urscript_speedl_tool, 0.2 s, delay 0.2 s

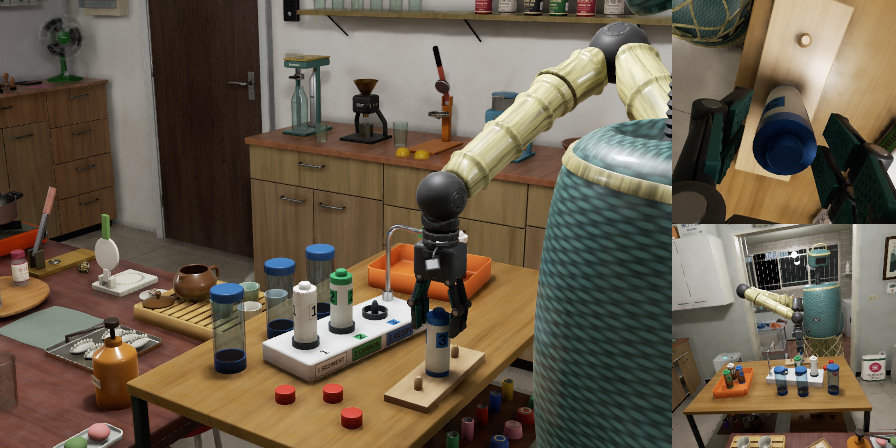R 179 608 1380, 0 100 -1, -84 1 55, 61. Base. Camera 1616, 0 29 96, 100 1 0

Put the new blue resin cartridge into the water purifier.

speedl(in_tool([0.001, -0.003, 0.001, 0.00, 0.00, 0.00]), a=5)
rq_move(253)
set_base([0.000, 0.000, 0.00])
